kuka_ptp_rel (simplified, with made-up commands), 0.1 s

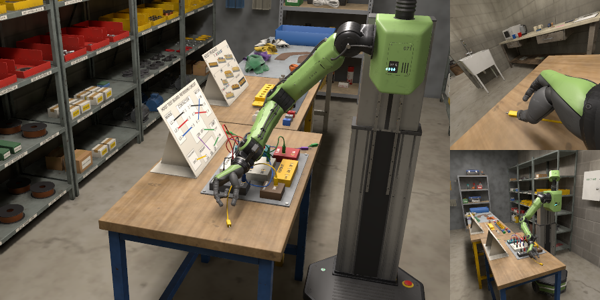R joints -11 43 81 -18 115, 499 -486 856, 71 30 -63, 39 -92 1, 13, tips 15 27 124, 15 67 125, 7 43 74, -10 40 66. Torso joints 779. Base. Camera 1924 -105 1676, -89 -24 -40, -27 96 1

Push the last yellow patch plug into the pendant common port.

PTP_REL {A1 0.35, A2 -0.27, A3 -0.35, A4 0.09, A5 -0.35}
GRIP(12.7)
